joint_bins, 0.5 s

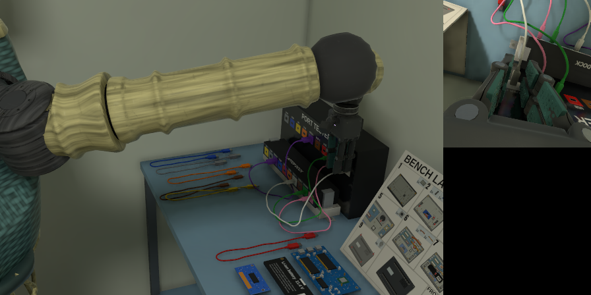R joints 114 56 45 85 107 67 -122, 799 -517 167, 0 0 -100, 61 79 0, 22. Torso joints 777. Base. Camera -470 -927 862, 76 47 -45, 53 -85 2

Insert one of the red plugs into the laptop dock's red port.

147 153 119 162 112 133 140 50 128 128 128 128
